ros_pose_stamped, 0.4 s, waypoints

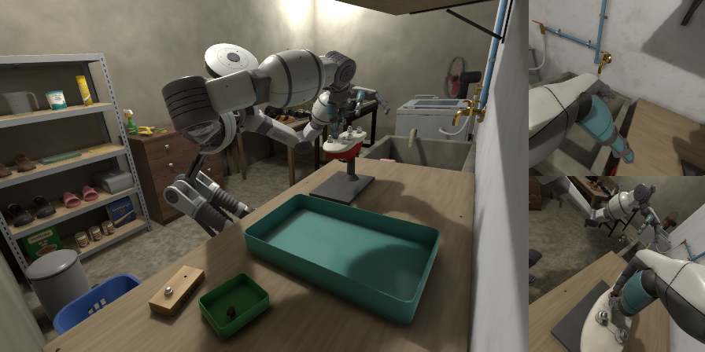R 634 -232 223, 1 0 -100, 15 99 0, 5, tips 23 39 153, 24 74 155, 9 56 78. L 797 209 221, 19 -71 -68, -97 -23 -3, 119, tips 21 13 152, 30 -130 154, 6 -130 154. Camera 648 -1240 467, -27 89 -37, 96 25 -8
right_pose: {position: {x: 0.6344, y: -0.2320, z: 0.2232}, orientation: {x: 0.076, y: 0.997, z: 0.000, w: 0.006}}
right_gripper: {position: 0.0053}
right_thumb: {thumb_x: 0.0229, thumb_y: 0.0393, thumb_z: 0.1526}
right_index: {index_x: 0.0239, index_y: 0.0744, index_z: 0.1554}
right_middle: {middle_x: 0.0091, middle_y: 0.0555, middle_z: 0.0783}
left_pose: {position: {x: 0.7971, y: 0.2086, z: 0.2211}, orientation: {x: 0.716, y: -0.572, z: 0.323, w: 0.236}}
left_gripper: {position: 0.1190}
left_thumb: {thumb_x: 0.0214, thumb_y: 0.0135, thumb_z: 0.1519}
left_index: {index_x: 0.0299, index_y: -0.1296, index_z: 0.1536}
left_middle: {middle_x: 0.0058, middle_y: -0.1301, middle_z: 0.1545}

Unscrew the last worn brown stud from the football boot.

right_pose: {position: {x: 0.6339, y: -0.2324, z: 0.2234}, orientation: {x: 0.354, y: 0.935, z: 0.003, w: 0.002}}
right_gripper: {position: 0.0104}
right_thumb: {thumb_x: 0.0228, thumb_y: 0.0371, thumb_z: 0.1527}
right_index: {index_x: 0.0229, index_y: 0.0790, index_z: 0.1552}
right_middle: {middle_x: 0.0091, middle_y: 0.0555, middle_z: 0.0782}
left_pose: {position: {x: 0.7963, y: 0.2086, z: 0.2216}, orientation: {x: 0.716, y: -0.572, z: 0.323, w: 0.236}}
